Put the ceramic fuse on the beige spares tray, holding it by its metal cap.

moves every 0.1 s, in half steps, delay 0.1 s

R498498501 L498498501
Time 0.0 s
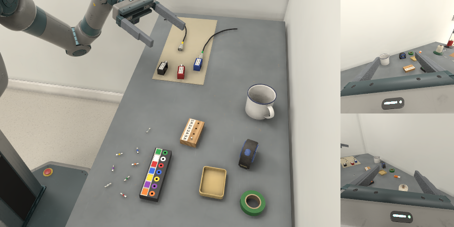C549 R468631281585517550549509413128e348675259 L492633446572519433434488426128e395685515

hold
L501500494
L503504488500502503500
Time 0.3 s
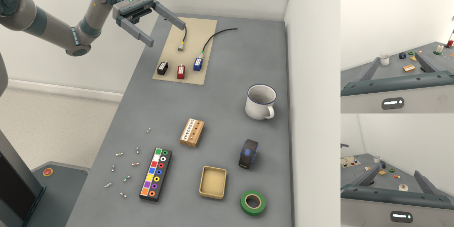C549 R468631281585517550549509413128e348675259 L493633446572520433434488426128e395685515

L508508477
R497498500 L512512466499504506500e528494497
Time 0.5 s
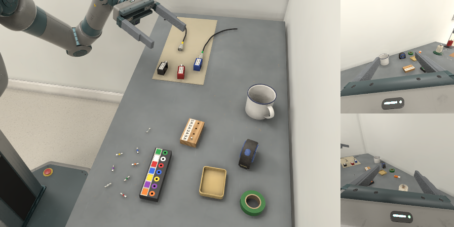C549 R468631281585517550549509413128e348675259 L493633444571520433434488426128e396685514

L517516455500506507500e535492497
L518518447502506509500e542488496
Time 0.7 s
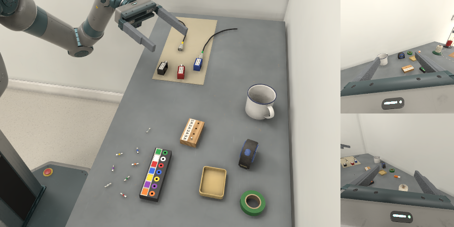C549 R468631281585517550549509413128e348675259 L495635441570521432433486427128e398685513

L519524438503508510500e548488491
L520528430506508511500e554486489
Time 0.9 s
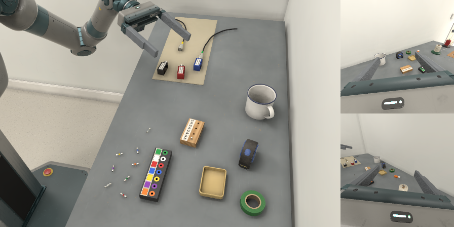C549 R468631281585518550549509413128e348675259 L496637435568524431432485428128e402684513

L520532423507508512500e559482489
L517536420508508511500e562480489
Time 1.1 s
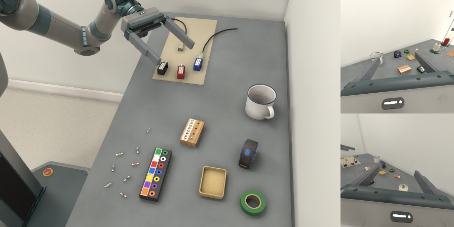C549 R468631281585518550549509413128e348675259 L499639429565527429431484430128e406683512

L516540418510508513500e563476488
L515544419511506512500e565474487
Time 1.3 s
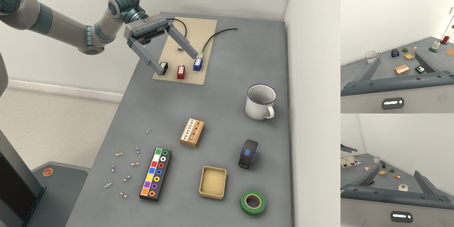C549 R468631281585517550549509413128e348675259 L500643421562532428430483431128e412681511

L512546419514506512500e565470487
L510550423516506511500e563468488
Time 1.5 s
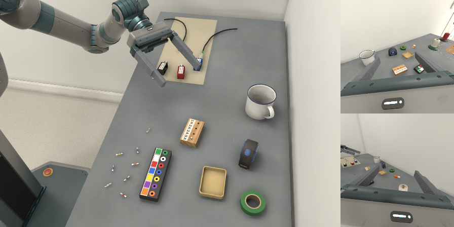C549 R468631281585517550549509413128e348675259 L502647414560537429429483432128e417679510

L507552430517504510500e562466489
L506556438519502508500e558464491
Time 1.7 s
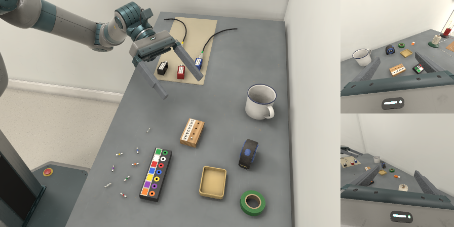C549 R468631281585517550549509413128e348675259 L503651408558541429429483432128e423676508

L504556445519502506500e556464491
L504554455519502506500e551464492
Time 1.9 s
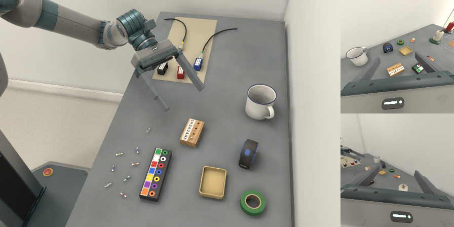C549 R468631281585517550549509413128e348675259 L504657401556547432429486431128e428673507

L503554463518502504500e547464493
L503550470517500502500e541466495
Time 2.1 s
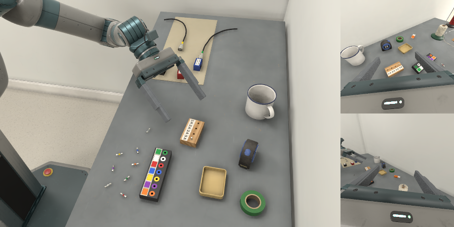C549 R468631281585517550549509413128e348675259 L504662396555552435428489431128e433670507

L503546478516498501500e536468495
L504540485516498501500e534470495
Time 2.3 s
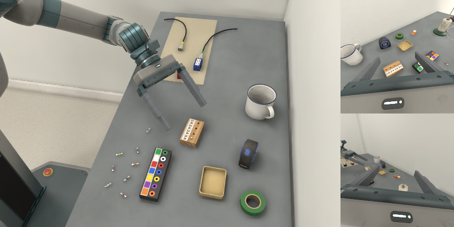C549 R468631281585517550549509413128e348675259 L505666394555555437428492431128e437667506

L503536490514498499500e528474497
L504528495512500499500e523478498
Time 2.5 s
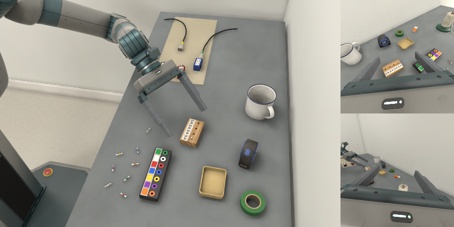C549 R468631281585517550549509413128e348675259 L505671392555559441429496429128e440664506

L500522497507500500500e516482498
L500514500506500501500e512488499
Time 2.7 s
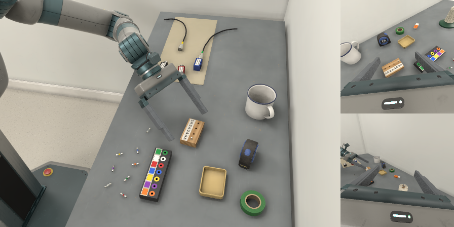C549 R468631281585517550549509413128e348675259 L506674392556561443429499429128e442662505

L500506500e508492497
hold
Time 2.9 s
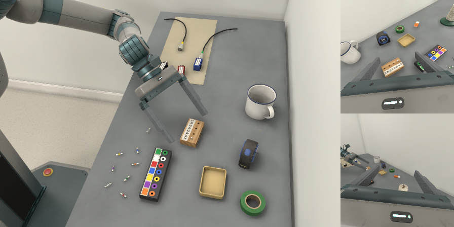C549 R468631281585517550549509413128e348675259 L506675392556562444429500429128e443661505

L498500501
hold
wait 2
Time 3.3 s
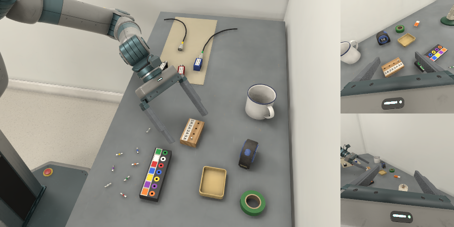C549 R468631281585517550549509413128e348675259 L506675391556562445429500429128e443661505

hold
hold
L497496502
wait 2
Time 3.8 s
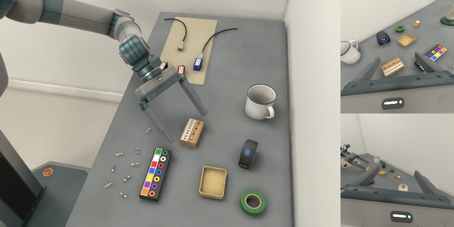C549 R468631281585517550549509413128e348675259 L506675392555562445429500429128e443661505

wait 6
L503512498500500500460
L507526492500500500460
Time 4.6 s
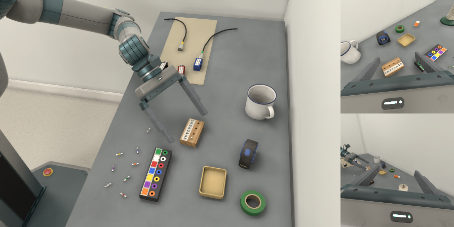C549 R468631281585517550549509413128e348675259 L506675392555562445429500429128e443660506

L512536489500500500460
L512536489500500500460
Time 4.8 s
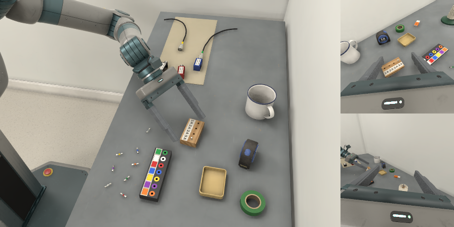C549 R467631281585517550549509413128e348675259 L507677391555562445429500429088e443661505

L510528490500500500460
L506518495500500500466
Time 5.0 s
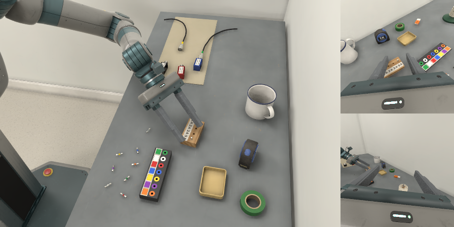C549 R468631281585517550549509413128e348675259 L508681390555562445429500429050e442663504

L503508498
hold
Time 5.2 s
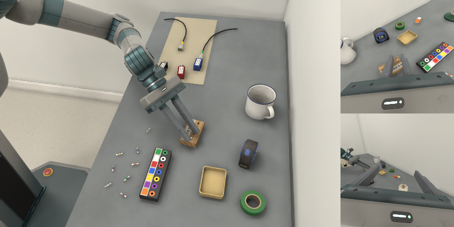C549 R468631281585517550549509413128e348675259 L509682389555562445429500429027e442664503

hold
L498498501499500498484
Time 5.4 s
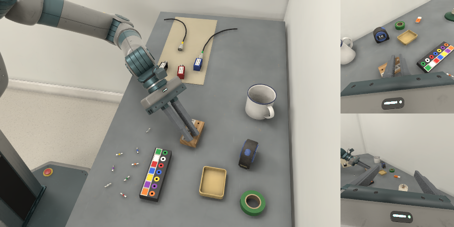C549 R468631281585517550549509413128e348675259 L509683389555562445429500429016e442664502

hold
hold
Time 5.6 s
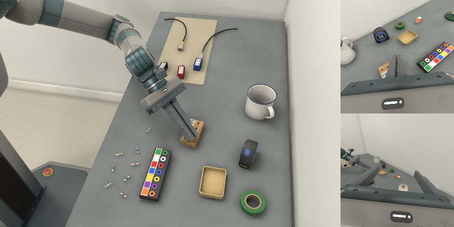C549 R467631281585517550549509413128e348675259 L509683389555562445429500429004e442664502

hold
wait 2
L498486501
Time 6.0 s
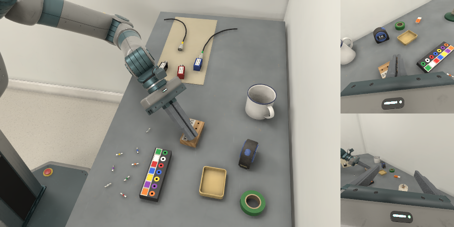C549 R468631281585517550549509413128e348675259 L509683389556562444429500429004e442665503

L499474498
L504462485
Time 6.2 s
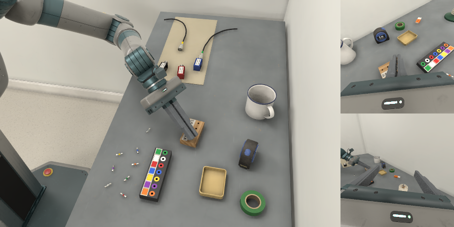C549 R468631281585517550549509413128e348675259 L509682389556562444429500429004e442665503

L511460467
L523466438
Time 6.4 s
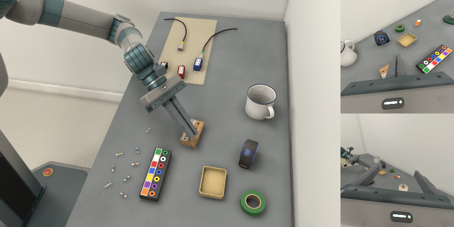C549 R467631281585517550549509413128e348675259 L509679387556562444429500429004e443664502

L531476412e555496407
L537486393502498499500
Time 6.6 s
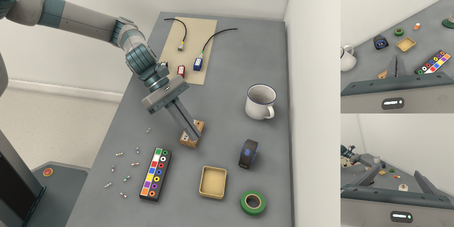C549 R467631281585517550549509413128e348675259 L512676381555562444429500429004e447663496

L539496389
L536506398
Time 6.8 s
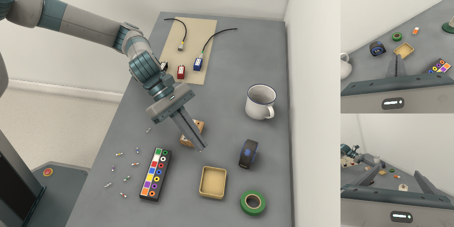C549 R468631281585518550549509413128e348675259 L515675371556562445430500429004e452663487

L529514416500500500500
L520522443
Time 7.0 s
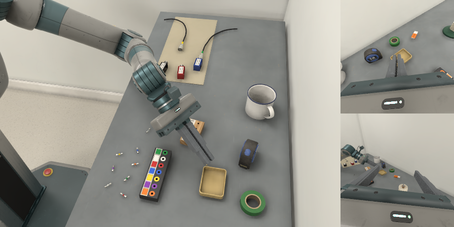C549 R468631280585517550549509413128e348675259 L519676361556562445430501429004e456664476

L511522467
L503516488
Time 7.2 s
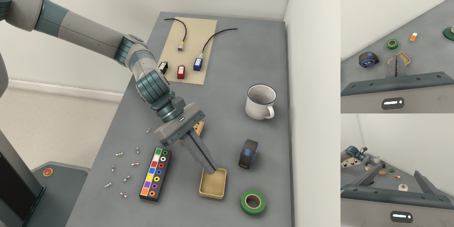C549 R468631280585517550549509413128e348675259 L521678356556563445430500429004e457664470

hold
hold
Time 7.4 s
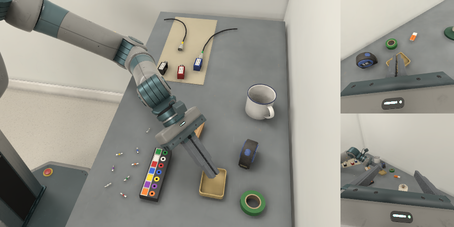C549 R467631281585517550549509413128e348675259 L521680355556562445430500429004e456665468

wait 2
L498508501
L498518501
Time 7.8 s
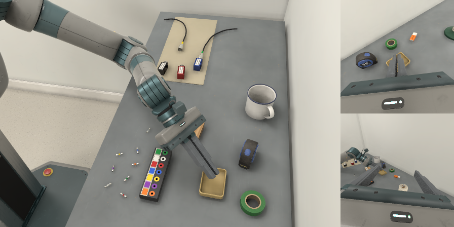C549 R467631280585517550549509413128e348675259 L521680355556562445430500429004e456665468

L498524501
L500522503497500500500
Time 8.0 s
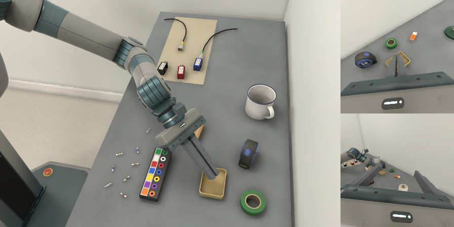C549 R467631280585517550549509413128e348675259 L521681355556562445430500429004e456666468

L498516504
L498510504
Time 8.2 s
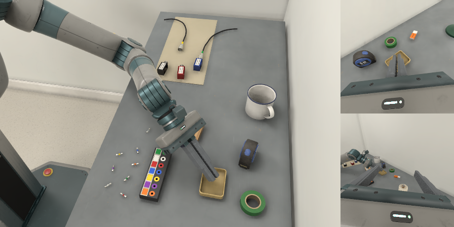C549 R467631281585517550549509413128e348675259 L521683355556562445430500429004e455667468

L500504503500500500500
hold
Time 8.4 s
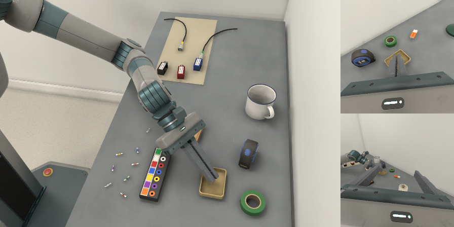C549 R468631281585517550549509413128e348675259 L521685355556562444430500429004e454668469

hold
hold
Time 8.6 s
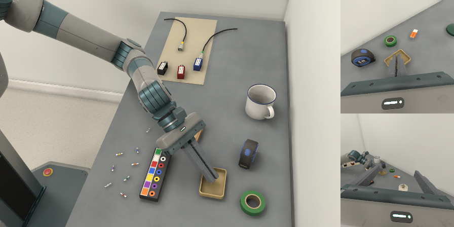C549 R467631281585517550549509413128e348675259 L521685355556562445430500429004e454668469

L498500501500500500512
hold
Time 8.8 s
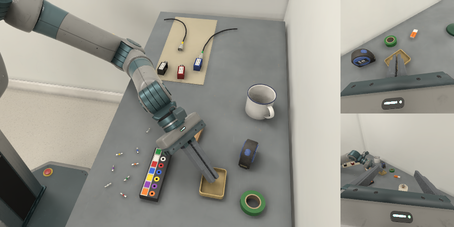C549 R467631281585517550549509413128e348675259 L521685355556562445430500429008e454668469

hold
hold
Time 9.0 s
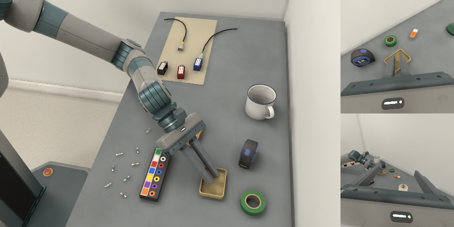C549 R468631281585517550549509413128e348675259 L521686355556562445430500429016e454668469

L496488505500500500506
L492474509
